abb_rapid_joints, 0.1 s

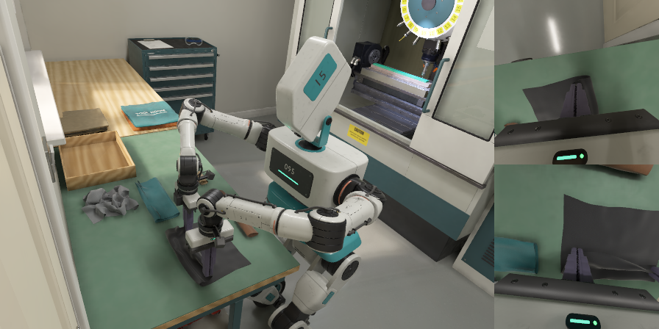R joints 111 35 -111 104 -75 78 -111, 447 -147 26, 1 0 -100, 9 100 0, 3. L joints 107 18 -106 87 107 -80 -30, 484 58 33, 1 -1 -100, 100 -9 1, 3. Torso joints 228. Base. Camera 850 662 837, -53 -67 -51, -81 58 8
T_ROB_R: MoveAbsJ [111.1,35.0,-110.7,103.8,-75.4,78.2,-110.7], vmax, fine, tool0;
T_ROB_R: g_MoveTo 2.8;
T_ROB_L: MoveAbsJ [107.2,18.3,-106.4,87.1,106.8,-79.8,-30.1], vmax, fine, tool0;
T_ROB_L: g_MoveTo 2.5;
Set_torso [228.0];
Set_base [0.0,0.0,0.0];

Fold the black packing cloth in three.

T_ROB_R: MoveAbsJ [110.7,35.1,-111.0,104.7,-76.0,77.6,-109.9], vmax, fine, tool0;
T_ROB_R: g_MoveTo 4.9;
T_ROB_L: MoveAbsJ [106.6,18.7,-106.7,88.1,106.2,-79.1,-29.5], vmax, fine, tool0;
T_ROB_L: g_MoveTo 1.3;
Set_base [0.1,0.0,0.0];
